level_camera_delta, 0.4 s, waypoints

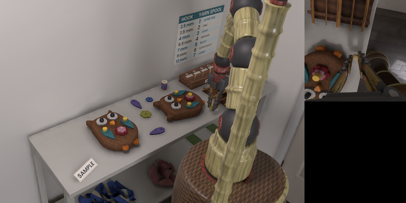R 387 1031 1412, 0 100 1, 77 0 -63, 18. Base. Camera 1085, 4 59 81, 100 -7 0

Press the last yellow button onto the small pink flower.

R458419478512502500482 B500500500
